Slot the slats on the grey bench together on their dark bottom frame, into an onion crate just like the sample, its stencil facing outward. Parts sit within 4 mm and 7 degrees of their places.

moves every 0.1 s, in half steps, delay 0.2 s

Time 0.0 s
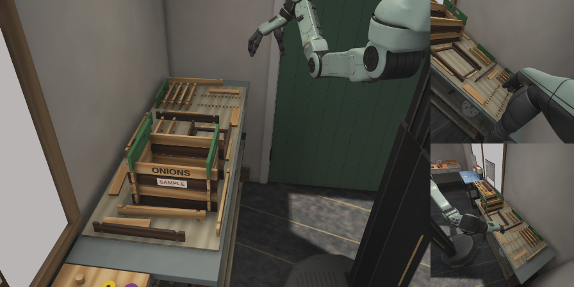C536 R556662645500600500400500500115t519487648i527625649m505626650r484626645e600646576

hold
Rm500498500
Ri497500500m500477498r500488501
Ri495500500m501448482r500451492
Ri493500499m502437455r502431465
Rm502456451r503443438
Rm502482467r504475447
Rm501496487
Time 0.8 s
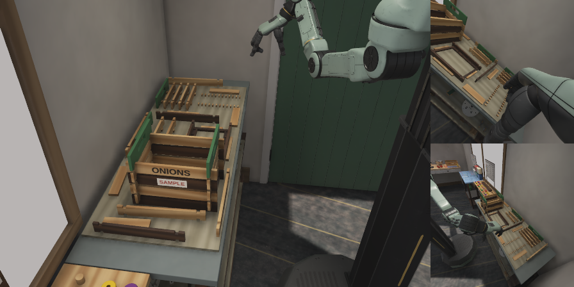C536 R556662645500600500400500500086t519487647i521622649m506561616r484561622e600646576

Rm500498492r500500492
Ri500501500m500500494
R494506497t500503501i500497500
R486516491t500507501i500493500
R476526485502500499500t500510501i500491500
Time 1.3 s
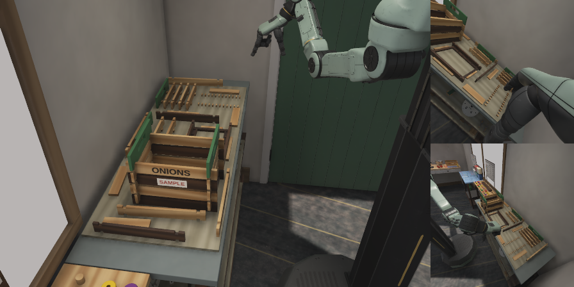C536 R555662645500600500400500500080t520487648i520621650m508552590r487548580e600646576

R466536479504502500500t500510500i500491500
R459548474506504499500t500510500i500491500
R452556469509504500500t500510500i500490500
R447562465511504499500t500511500i500489500
R443566465511506499500t500511500i500489500
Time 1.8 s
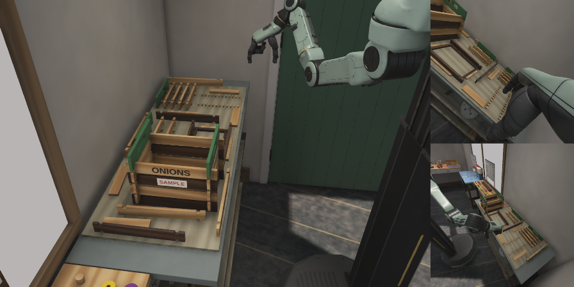C536 R547672640501600504400500502058t520502649i520606650m508553590r487548580e595657568

R442566463512506501500t500511500i500495500
R442566463512504501500t500509500i500496500
R445570466511504499500t500507499i500490499m500500499r500500499
R451574467511506499500t500498500i500499500m500499500r499500500
R458578472512506501500t499500500i500501500m500500501r499500500
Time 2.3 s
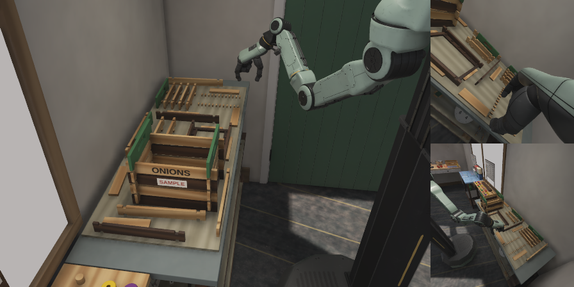C536 R531690631502599514400501507035t520519649i520593650m508553590r487548580e589673553

R465582478512504501500m500500501r500500501
R475582484512504501500t500502500r501500500
R484576488511504499500
R491566491509502500500
R495554496505502502500
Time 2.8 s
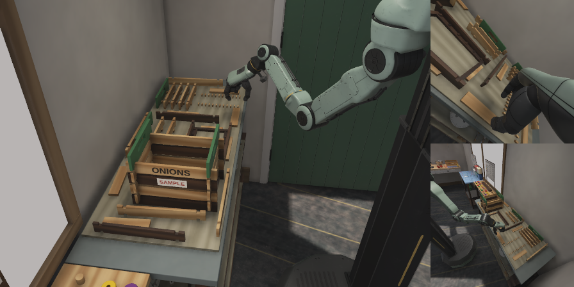C536 R522712625503597524401501512034t519520649i520592650m508552590r487548580e588683540

R497542499503502501500
R498530501
R499518498
R501508497
hold
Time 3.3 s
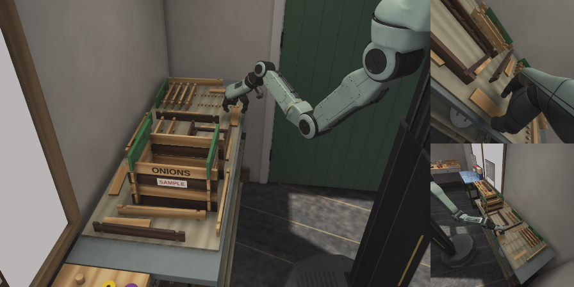C536 R520724624504596527401500514033t519520649i520592650m508552590r487548580e589686536

hold
hold
R498502501
R499506503
R501510502
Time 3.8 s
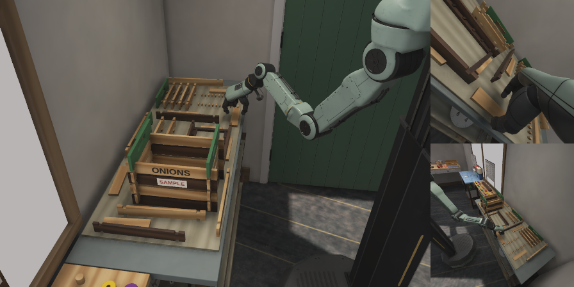C536 R520725624504596527401500513033t519520649i520592650m508552590r487548580e589686536

R501510502
R500510500
R500510500
R500512500
R500512500
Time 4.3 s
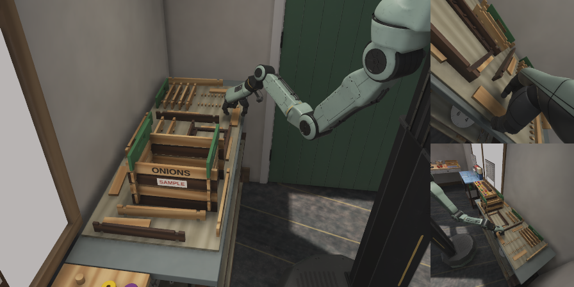C536 R521728625504596527401500513033t519520649i520592650m508552590r487548580e590686536

R500510500
R500510500
R499510498
R499510498
R500510500
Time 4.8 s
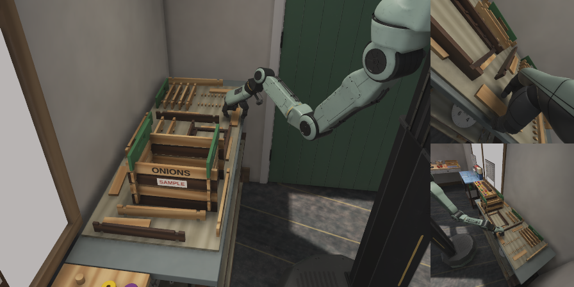C536 R520731625504596527401500513033t519520649i520592650m508552590r487548580e590686535

hold
R500500500
R500500500
hold
Ri499501500
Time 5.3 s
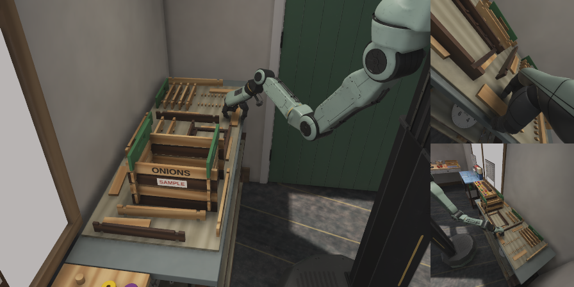C536 R520731625503596527401500513033t519520649i520592650m508552590r487548580e590686535

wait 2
Rt500502500i500498500
Rt500505500i500495500
hold
Rt500504500i500495500
R502500499t500504500i500495500
hold
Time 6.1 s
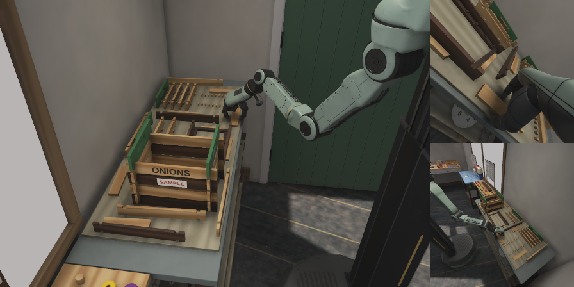C536 R520731625504596527401500513027t519525649i519589650m508552590r487548580e590686535

Rt500504500i501495500
Rt500504500i501495500
Rt500504500i501495500
Rt500504500i501494500
Rt500504500i501494500
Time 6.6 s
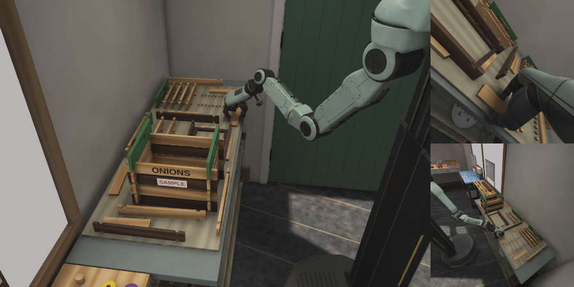C536 R520731625504596527401500513019t520530649i520584650m508552590r487548580e590686535

Rt500501499i500497499
Rt500506498i501492498m500500498r500500498
Rt501512497i502486497m500499496r500500496
Rt501515496i502484496
Rt501514497m500500496r500500496
Rt501514497i502484496m500500496r500500497
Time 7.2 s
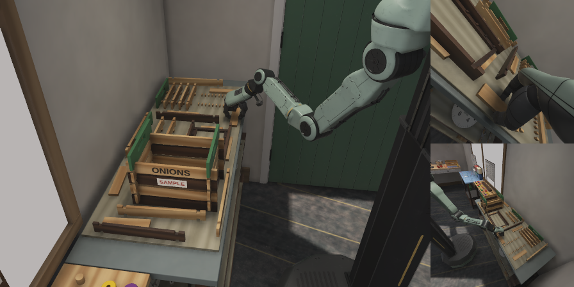C536 R520731625503596527401500513015t520532648i520582650m508552586r487548576e590686535

Rm500500496r500500497
Rt501513497i502486497m500500496r500500497
Rt501514497r500497499
Rr500497499
Ri502485496
